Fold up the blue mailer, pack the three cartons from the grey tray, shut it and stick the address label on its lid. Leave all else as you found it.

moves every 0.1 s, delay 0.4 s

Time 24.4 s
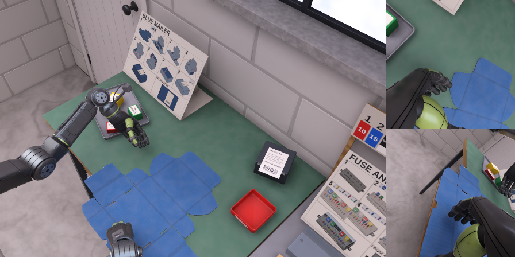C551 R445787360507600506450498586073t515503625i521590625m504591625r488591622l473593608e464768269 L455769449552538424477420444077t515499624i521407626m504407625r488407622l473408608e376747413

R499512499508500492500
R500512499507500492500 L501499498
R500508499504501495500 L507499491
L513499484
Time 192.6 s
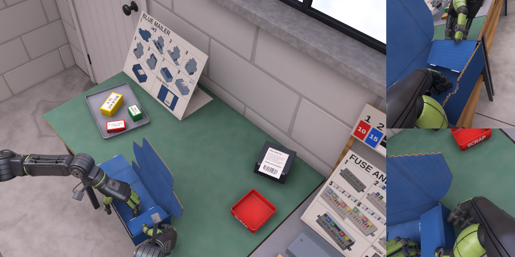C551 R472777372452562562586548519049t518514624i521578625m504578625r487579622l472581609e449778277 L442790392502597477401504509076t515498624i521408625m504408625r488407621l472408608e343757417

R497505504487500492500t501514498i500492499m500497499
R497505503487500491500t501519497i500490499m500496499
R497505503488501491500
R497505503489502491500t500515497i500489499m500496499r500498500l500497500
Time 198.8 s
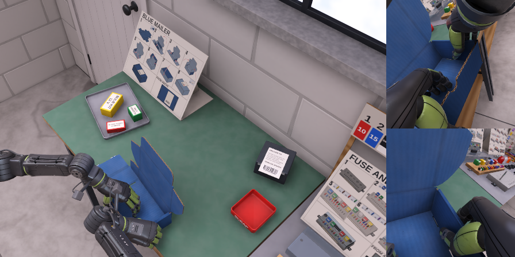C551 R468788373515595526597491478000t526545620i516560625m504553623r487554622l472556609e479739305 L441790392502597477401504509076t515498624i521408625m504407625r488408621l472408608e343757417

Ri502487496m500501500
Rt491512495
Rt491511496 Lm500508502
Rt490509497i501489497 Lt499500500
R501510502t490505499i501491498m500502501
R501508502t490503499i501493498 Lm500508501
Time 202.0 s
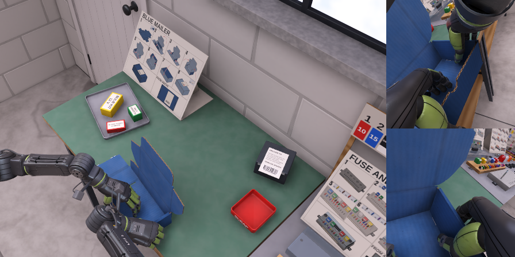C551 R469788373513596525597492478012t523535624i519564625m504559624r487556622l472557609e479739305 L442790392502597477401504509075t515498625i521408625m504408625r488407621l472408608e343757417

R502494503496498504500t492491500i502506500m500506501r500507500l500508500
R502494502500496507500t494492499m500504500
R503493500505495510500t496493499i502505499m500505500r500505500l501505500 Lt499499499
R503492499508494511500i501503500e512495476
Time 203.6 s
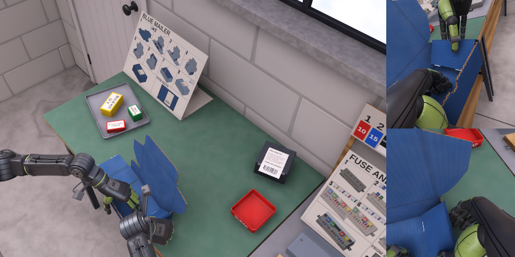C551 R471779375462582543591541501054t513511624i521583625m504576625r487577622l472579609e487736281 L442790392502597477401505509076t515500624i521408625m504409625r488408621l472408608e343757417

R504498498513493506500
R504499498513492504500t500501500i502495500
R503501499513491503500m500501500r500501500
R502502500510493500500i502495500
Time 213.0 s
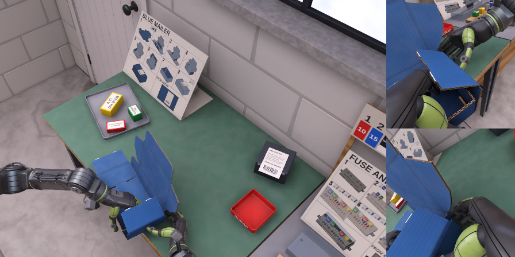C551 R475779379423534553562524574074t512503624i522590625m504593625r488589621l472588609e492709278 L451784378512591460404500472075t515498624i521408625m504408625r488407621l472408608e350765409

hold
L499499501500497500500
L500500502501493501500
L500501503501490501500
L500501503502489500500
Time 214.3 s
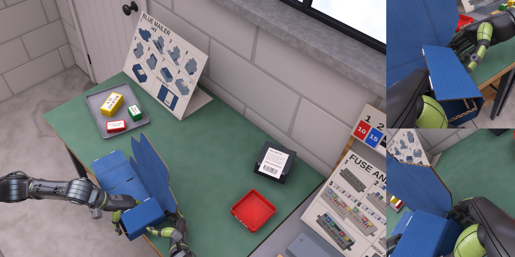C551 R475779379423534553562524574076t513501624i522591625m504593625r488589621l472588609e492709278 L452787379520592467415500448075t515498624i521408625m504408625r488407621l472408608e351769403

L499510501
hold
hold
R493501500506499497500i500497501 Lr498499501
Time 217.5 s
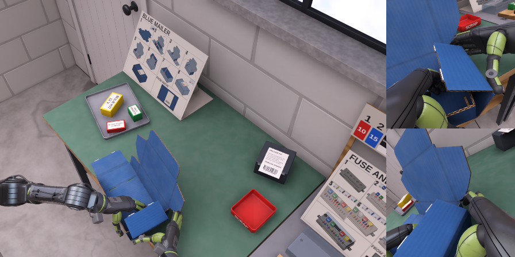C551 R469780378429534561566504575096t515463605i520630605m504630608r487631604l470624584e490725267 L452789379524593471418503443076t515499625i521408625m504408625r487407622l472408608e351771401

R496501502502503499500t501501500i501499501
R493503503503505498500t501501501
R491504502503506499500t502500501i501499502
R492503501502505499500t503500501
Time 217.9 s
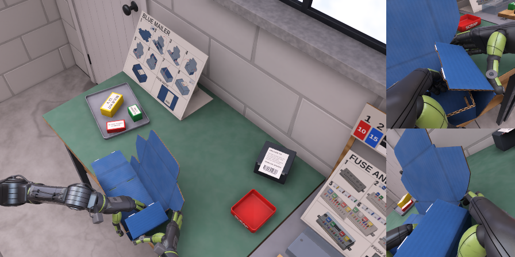C551 R469780378429534561566504575096t513463605i521631606m504630608r487631604l470624584e490725267 L452789379524593471418503443075t515499624i521408625m504408625r487407622l472408608e351771401

R491503499502504499500i501498502 Lr497497501
R490501499502503500500
R488500500501503501500
R490500500501504501500t502500500 Lr497497501
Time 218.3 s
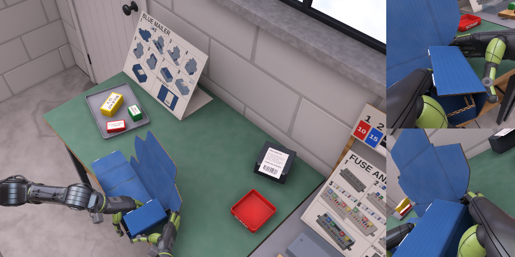C551 R466781379433533567571501570096t513464606i521631606m504630608r487631604l470624584e486735262 L453789379523593471418503443075t515498624i521408625m504408625r487407621l472408608e351771401

R490501500502505501500i500497502
R492502501501507501500t504500501i500496503
R494502500
R496502500500503501500i500495504 Lr497498500
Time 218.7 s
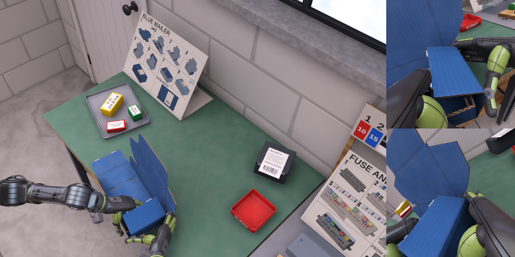C551 R463781379436531571574499567096t513464606i521632606m504630608r487631604l470624584e476751256 L453789380524593471418503443075t515498624i521408625m504408625r487407622l472408608e351771401

Rt504500500i499494504
Ri499494504
Lr497499501
Re490510501 Lr498500501
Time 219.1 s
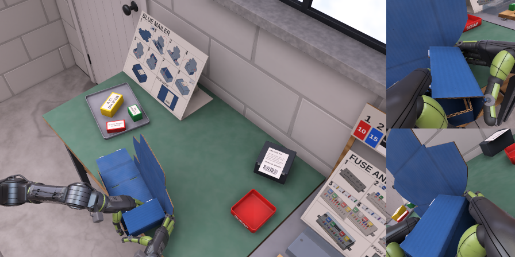C551 R462781378441530575578499562096t514464606i522632605m504630608r487631604l470624584e464764252 L453789380524593471418504443075t515498624i521408625m504408625r487406622l472408608e351771401

Ri498494504e483515502
Re477519503
Re473521505 Lr497501501
R495501501i498495504e470523507
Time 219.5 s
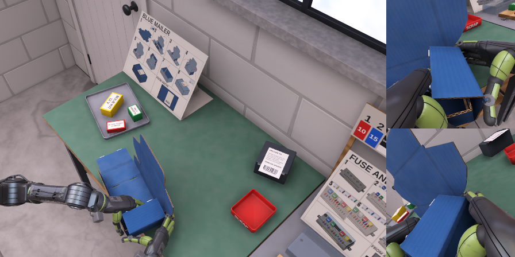C551 R462781378441529576579499562096t515464606i522631606m504630608r487631604l470624584e463764252 L453789380524593471418503443075t515498624i521408625m504408625r487406621l472408608e351771401

Re472520507
Rt504501499
Re490507503 Lr498502501
Ri498494505
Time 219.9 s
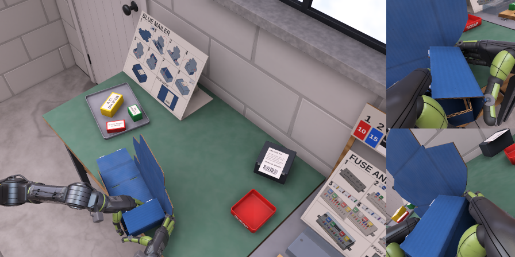C551 R462781378441529576579499562096t515464606i522630606m504630608r487631604l470624584e457769253 L453789380524593471418503443075t515499624i521408625m504408625r487406621l472408608e351771401

hold
hold
R495502501499500501500 L498506500493500501500
Ri498493504 L498505501488500500500r498502501
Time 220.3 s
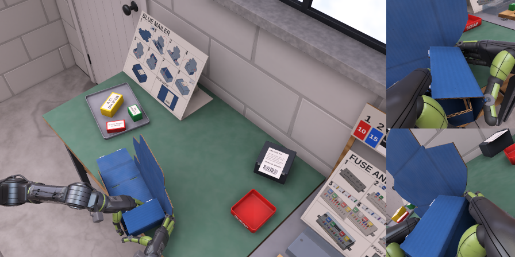C551 R462781378442529576579499561096t515463605i521630606m504630608r487631604l470624584e451774255 L453789380524593471418504443075t515499624i521408625m504408625r487406622l472408608e351771401

R497502502499498501500t504500500 L498505501486498499500r498503501
R499502503499496501500 L500505501486497498500
R501502504499494501500i499494504 L501505501486496498500
R502502504499494501500 L501505502486494498500t500498500
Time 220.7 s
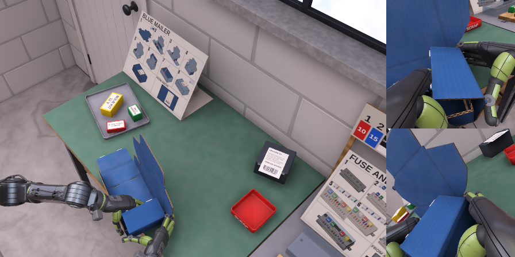C551 R462781378442529576579498561096t515464606i521631607m504630608r487631604l470624584e451774255 L453788380526591467418502443075t515499624i521408625m504408625r487406622l472408608e350771401

R503502505499493501500t500499499 L502505502490493499500r498503501
R504501505499492500500t499499499i501498501 L503506501494493501500
R505501504499492500500t497500500i501500500 L504506500496493502500e504503494
R505500504500492500500e508497511 L504506500497493502500
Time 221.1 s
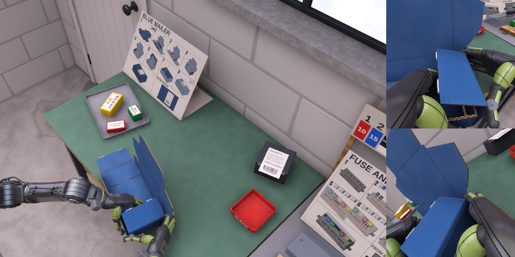C551 R463781379437529572575499566096t518464606i520627609m504630608r487631604l470624584e455772256 L453787380534582454421498438075t515499624i521408625m504408625r487407622l472408608e346773400

R504499505500493500500t498500501i501502499 L504506500498493502500r497500501
R504499504500493500500i502502499 L504506500498493502500t503496501
R503499504500494500500i502502499 L503506500498493502500t503495501r496500500
R502499503500495499500 L503506500498494502500r496500500
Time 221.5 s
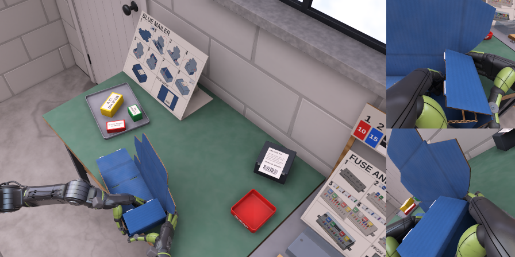C551 R465782380430530565568500574096t516463605i520626609m504630608r487631604l470624584e459770259 L455787381540579454428496431077t513500624i521408625m504408625r488409622l472408608e346775397

R501499502500497499500i502501500 Lt504494501r496499500
hold
hold
Lt504494501r496500501
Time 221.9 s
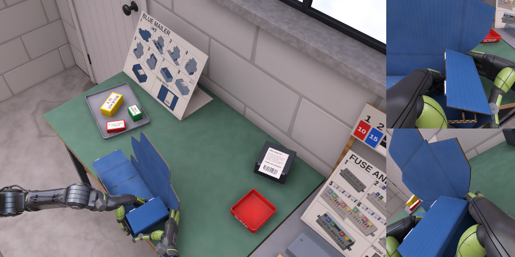C551 R467782382424529559561500579096t515463606i520629608m504630608r487631604l470624584e461770264 L457787381544579458434497425077t513500624i521408625m504408625r489409622l472408608e348776394

Rt500503502i501498501m500499501r500496504l501497503 Lr495500501
R500498500499500499500i501496502r500494506l501496505 Lt505494501
R502497499498501498500t500505503i500496503m500498501
R503497498498501498500 Lt505493501r495500501
R503497498498501498500
R503498498498501498500t501502502i501498501r500499500
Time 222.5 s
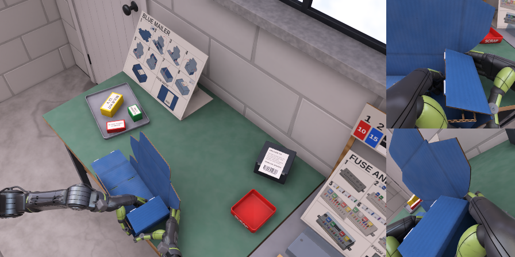C551 R467782382423529557559500581096t515464607i521630607m504630608r487630605l470623585e461770266 L458787381545579459435496424076t514499624i521408625m504408625r488408621l472408608e349777393

R503498498498502498500 Lt505494501
R503498499498502499500t501502502i501498501m500499501
R504498499498501499500t500503503i501498502m500498502r500499501l501499501
R504498500498501499500t500504503i501497502
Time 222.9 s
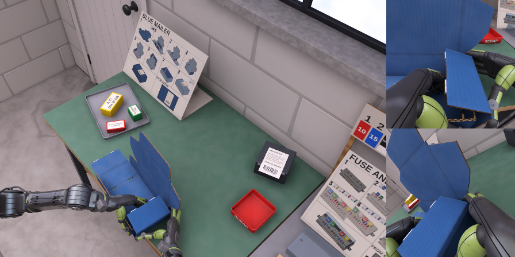C551 R468781381424532557560501580096t514468609i520627609m504628609r487625610l471620589e463768265 L458787381545579459435497424075t515498624i521408625m504408625r488407622l472408608e349777393

R503498500t500505504i500496503m500498502r500498502l501498502
R502498500499501500500t501506504i500496503m500497502r500498502
R503498500498501500500t501507504i500496503 Lr495502501
R503498501t501507504i500496503m500497502r500498501l500498502
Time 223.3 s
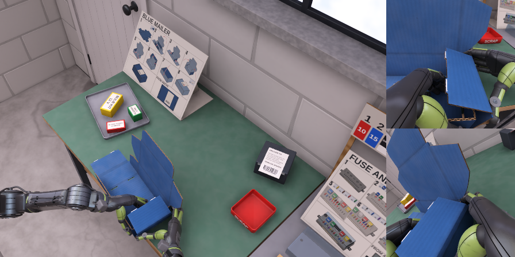C551 R470781381426535557562502579096t515469611i520625610m504628610r487624610l471620590e465766263 L458787381545579459435497424075t515498625i521408625m504408625r488407622l472408608e349777393

R503498501499501500500t501506503i500496502m500497502r500498501 Lt504495500
R501499501499501500500r500498501l500498502
R500499500t501505502i501496502m500497502r500497502l500498502
Rt501505502l500498502
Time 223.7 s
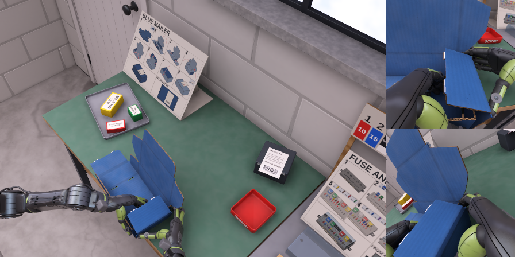C551 R471780380427537557563504578096t514475615i520621613m504625612r487622613l472618591e466765263 L458787381545579459435497424075t515498625i521408625m504408625r488406622l472408608e349777393

Ri501496503m500497502r500497502l500498502 Lr494502500
Rt501505502i500495503l500498502 Lr494503500
Rm500497502r500498502l500498502 Lt503495500
Rt501504502i500495503r500498501 Lr495503501
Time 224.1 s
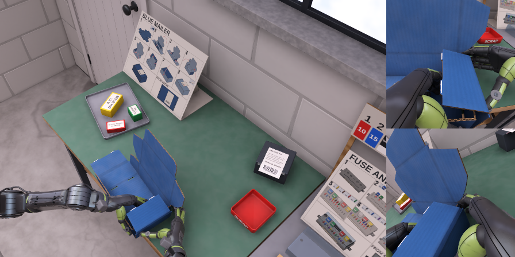C551 R472780381427537557563505577096t515479617i520619615m504622614r487620614l472616593e467764263 L458787381545579459435497424075t515498624i521408625m504408625r488407622l472408608e349777393

Rt501504502i500496503m500498502r500498501
Rt501504503i500494505m500496504r500497502l500499501 Lt503495501
Rt502501502i500493505m500494505r500495503l500497503
R498500501t501501502i500492505m500495505r500494504l500494504 Lt503494501
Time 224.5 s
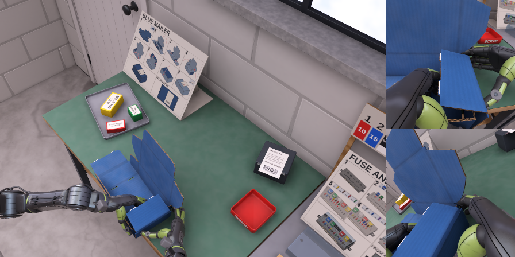C551 R473780381427537557563505577096t515484619i521616617m504618616r488616616l472613596e467764263 L458787381545579459435497424075t515499624i521408625m504408625r487407621l472408608e349777393

Rt500502501m500493504r500494503l500494504
Rt500503501m500494503r500496502 Lr496504501
Rt500503501i500492503l501497502
Rt500504501i500492503
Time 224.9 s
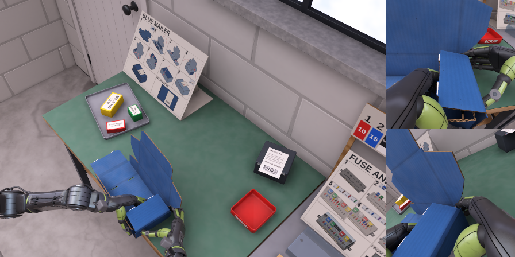C551 R473780380427537557563505577096t515485621i521614620m504614620r488613618l472611597e467764263 L458787381545579459435497424076t515499624i521408625m504408625r487407621l472408608e349777393

Rt500504502i500491503m500498501
Rt500505502i500493503
Rt501505502i500493503l500501500
Ri500492502
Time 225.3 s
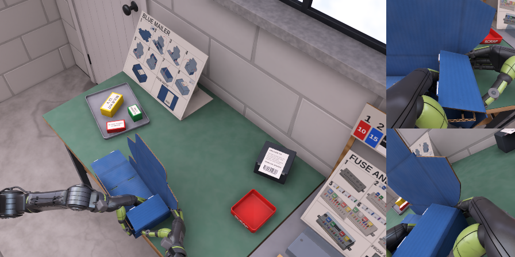C551 R473780380427537558564505577096t515486622i521611622m504608625r488607621l472605602e467764263 L458787381545579459435497424076t515499624i521408625m504408625r487407621l472408608e349777393

R497501501499499500500i500491503r500493500l500495503
R497500502497497502500t501509502i499490503m500498500r500492500
R497499503495496504500
R498498503494497505500t501507502 Lr496504502
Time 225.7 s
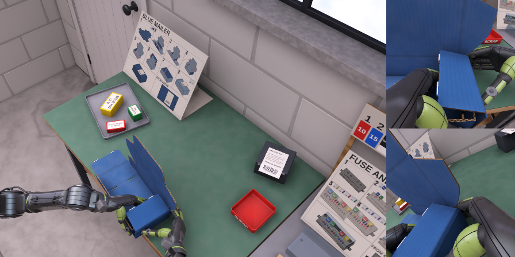C551 R473779380427537558563505577096t514487623i521608623m504606625r488607621l472604602e467764263 L458787381545579459435497424076t515499624i521408625m504408625r487407621l472408608e349777393

R498498503493498506500 Lt503493501
R498497504493499507500t502505502i499496501m500499500
R499497504492501507500t503506502i499496501 Lr496504501
R498497504492504507500t504509502i500494500m500497500r500497500l500498501
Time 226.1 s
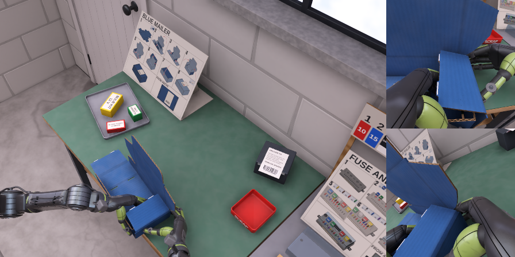C551 R474779381425538555562508578096t514491624i522604625m504605625r488600621l472600605e468763265 L458787381545579459435497424076t515499624i521408625m504408625r487407621l472408608e349777393

R498497504494506506500i500495500m500497500r500498501
R498499503496504504500t504508502i500496500 Lr496504500
R497499502t505509502i499497499m500498500l500499501 L499507500497499503500
Rr499499500
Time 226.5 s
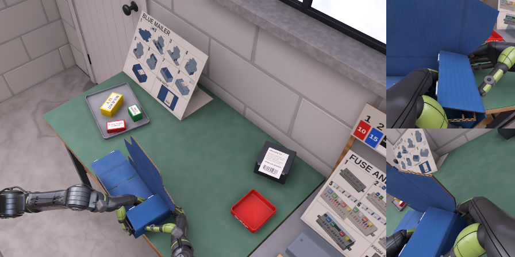C551 R475778382421536550559522578092t511494624i521598627m504604625r488599621l472599605e471760268 L458786381545579459436498424075t515499625i521408625m504408625r487407622l472408608e349777393

Rt505510502
Rt505511503i500495500m500498501l500499500 Lr497505500
R497499502500502500500t505513502i500493500m500497500
R496499502500503500500m500497500
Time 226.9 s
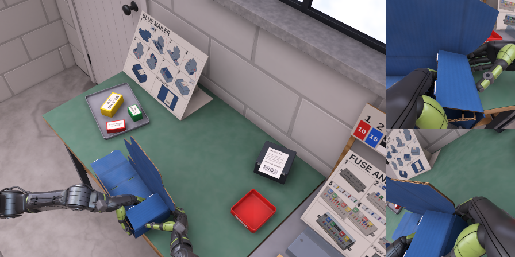C551 R475777383422534552561530573088t510494624i521595627m504601625r488599622l472597606e473759268 L458787381545579459435497424075t515498625i521408625m504408625r487407622l472408608e348777393

R495499502500503499500t505507502i500497501m500498500l499504499
R495499502500504498500t504499500i500502500m501500500r500499500l499506498 Lt503494500
R494501502500504498500t504496499i500505500m500501500l499506497 Li500499500
R494502503501504497500l500505498 Lr496506501
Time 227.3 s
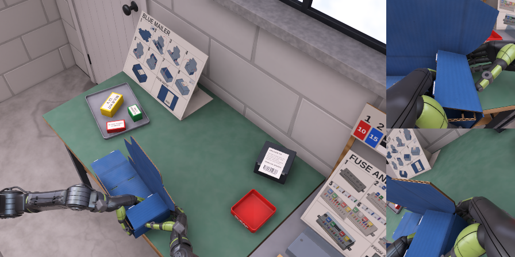C551 R475777382422534552562529573086t510496625i521595626m504599626r488601621l473593608e473759268 L458787381545579458435497424075t515498625i521408625m504408625r487407621l472408608e348777393

R494503503501503497500t505497499i500503499
R494504503501502497500t505498500i500501500
Rt505499500m500498500
hold
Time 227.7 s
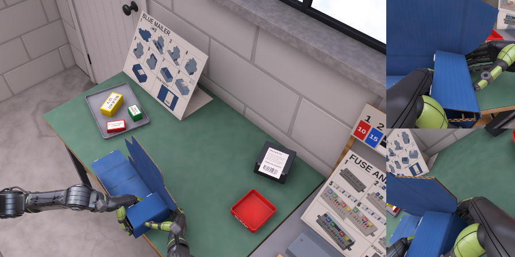C551 R475777383425536555565528571086t511497625i521596626m504599626r488601621l472596606e472759266 L458787381545579459436497424075t515498624i521408625m504408625r488407621l472408608e348777393

Ri500499500m500497500 Li500501501
Ri500498500
Rt503501501 Lt502493501
R493500502499501501500m499497500
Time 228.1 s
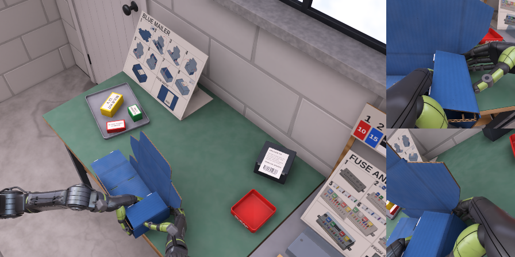C551 R475778383428537558568524569093t515493624i521601625m504601625r488600621l473599605e472760265 L458787381546579459436497423076t515499624i521407625m504408625r488407621l472408608e348777393

R493499502499501502500i500498500
R493498502499500502500m499496500 Lt503492501
R494497502499500502500t504500500i499498501 Li501501499
R494497502498501502500
R494497502498502503500m500495501
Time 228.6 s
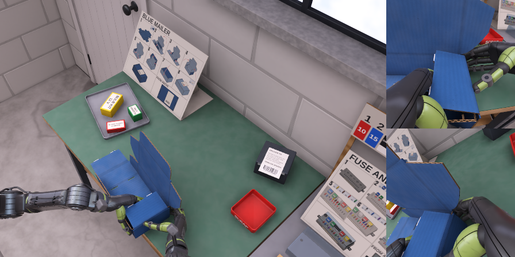C551 R475778383427537558568525569092t514494624i521601625m504601625r488600621l473599605e472759265 L458787381546579459436497423076t515499624i520408626m504408625r488408621l472408608e348777393

Rt504502501r500499501 Lt503492501
Rt501502500 Lr496506501
R496499501t498501500i501500500r500497501
Rt497500500m501494501r500496501 Li500499500
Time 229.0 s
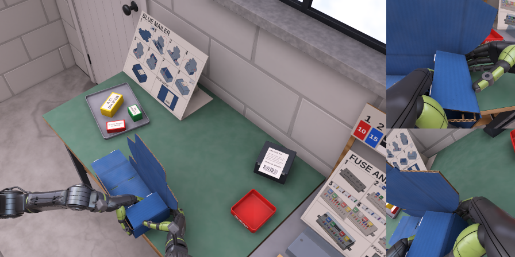C551 R474777383426536557567528569093t515493624i521600625m503601625r488601621l473599605e472759266 L458787381546579459436497423076t515499624i521409625m504408625r488407621l472408608e348777392

Rt497499500
Rt497499500r500496501
R496499501500499500500m501494500r500495501 Li500500501
R496500501501499498500m501496500r500497501
R495501500502499497500t498504501i500499500m501498500r500499500l500497501
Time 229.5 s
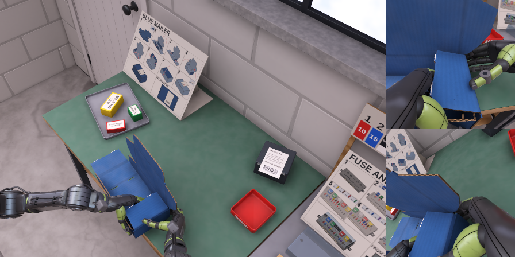C551 R474776383427536558568530567090t517494625i521599626m503601625r487602621l473599605e472759265 L458787381545579459436497423075t515499624i521408625m504408625r488407621l472408608e349777392

R495502500502500497500t498509502i500496501
R496503500502500496500t498513502i500495501m500497500 Lt503492501
R496504501502500496500t497514501i500494501m500496500r500498501
R496505501502500496500t496514501r500497501
Rr500498500 Li501500499
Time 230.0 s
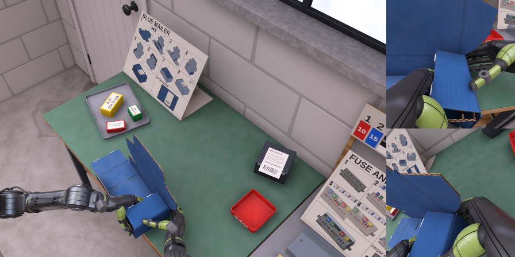C551 R474776383427536558568527568091t518494625i521599626m504600625r487601622l473598606e472759265 L458787381545579459436497423076t515499624i521408626m504408625r487407621l472408608e349777392

Rt493511501r501499500l499503499 Lr496507501
Rt492507501i500498500
Rt492505501i500499500m500498501l499502499
R497504502t492503500i499500500m500499500r500499500 L498506499t503492500
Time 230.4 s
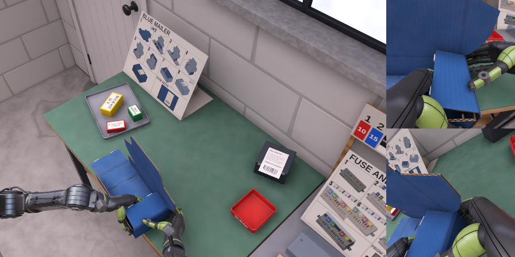C551 R473777383429538559569522569087t522496625i521596626m504599625r487602622l473592608e471760264 L458787381545579459436497423075t515498625i521408626m504408625r488407622l472408608e349777393

Rt492502500 L496504498
Rt492502500i500501500 L494502496r496508501
Rt492502500 L492500495
L491498496498500502500t502495500
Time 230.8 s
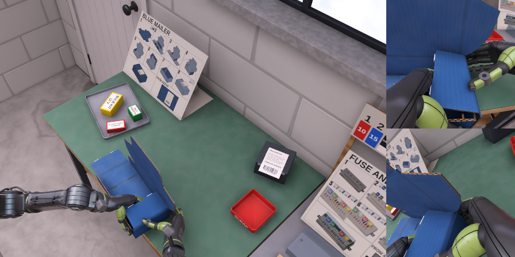C551 R473777383429538559569522569087t523496625i521597626m504599625r488602622l473595607e471760264 L458787381546579459436497423076t515498625i521408625m504408625r488407622l472408608e348777393

L490497500500502501500i500501501
Rt492502501 L489495505501504500500t501499500
L489493509502505500500i499501501l500499500
L489492511503506500500t500502500r502498500
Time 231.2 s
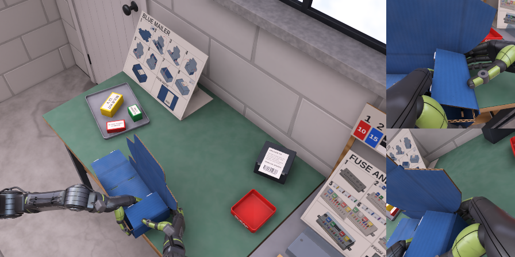C551 R474777383429538560569522569090t523494624i521598626m504600625r488601622l472595607e471760264 L456786380545579458436496423072t516495624i522408625m504408625r486408622l472408608e348777392

Rt493504500 L489492511503507500500t499503500r503497500
Rt493508501i500497501m500498501r500499500 L489491511504507501500t499503500r503496499l501499500
R497503500t493511502i500495501m500497501 L489489511505506504500t498503500r502495499
Rt493509501i500496500 L488488511505506506500t499503500i500499499
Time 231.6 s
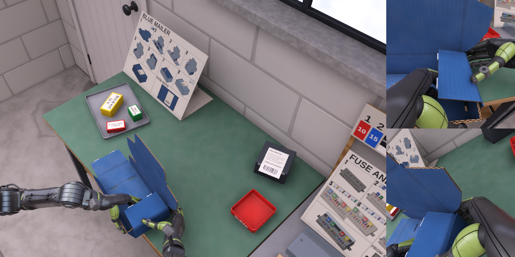C551 R474777383429538560570522568091t522493625i521599626m504600625r488601622l472595607e471760264 L452785381542580458432497427070t517493624i521408626m504408625r484414623l472408608e344776395

R497503501t493507501i500497500r500499500 L489487510505506507500t499502500
Rt493507501 L490486509505507507500
R497504501t493505501i500499500m500499500 L492484506507508509500
R497504501t493504501i499500500 L494481503509510511500
